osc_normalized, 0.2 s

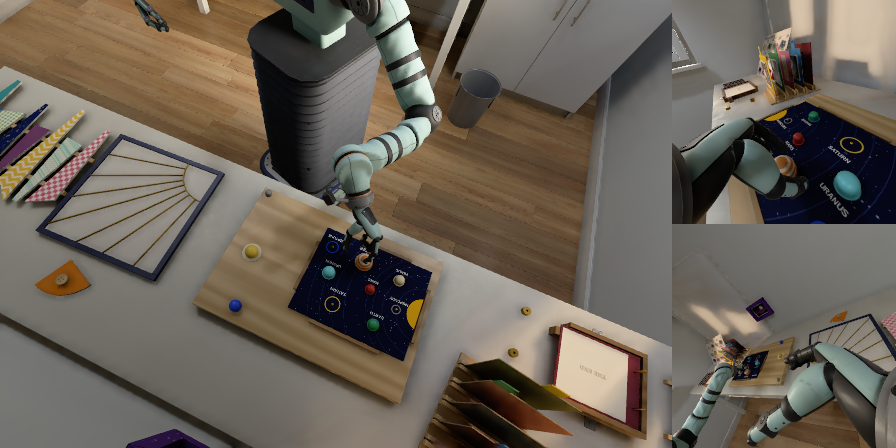R 394 -40 329, -45 86 -24, 88 38 -28, 81, tips 13 -10 103, 18 89 104, 3 90 105. L 442 586 80, 55 11 -83, 20 -98 0, 26, tips 15 -13 104, 13 -66 105, 5 -37 53. Base. Camera 708 705 807, -35 -25 -90, -69 72 7

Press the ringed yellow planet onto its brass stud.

[-0.001, -0.003, 0.000, 0.000, 0.000, 0.000, -1.00, 0.000, 0.000, 0.000, 0.000, 0.000, 0.000, 0.000, 0.000, 0.000, 0.139, -0.199, 0.072, 0.003, -0.016, -0.111, 0.17, -0.003, 0.008, 0.000, 0.000, -0.005, 0.000, 0.000, 0.007, 0.023, 0.000, 0.000, 0.000]
